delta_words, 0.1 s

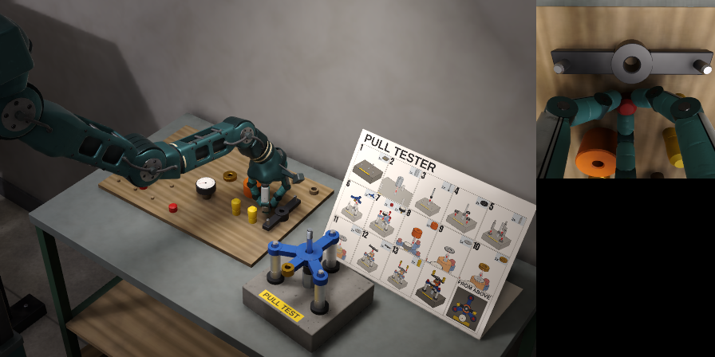R -13 1242 1520, 0 100 1, -92 0 -39, 14, tips 0 -14 151, 13 8 153, -14 8 152. Base. Camera 1271, -1 61 79, 100 1 0

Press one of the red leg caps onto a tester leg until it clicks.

R right 0 open 16t500529480i463478465m538478466 B500500500
